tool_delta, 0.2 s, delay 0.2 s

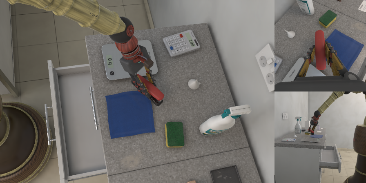R 163 950 391, 45 82 -35, -67 5 -74, 34. Camera 1315, 12 92 36, 99 -12 0

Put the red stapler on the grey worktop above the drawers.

R556430554505500495466
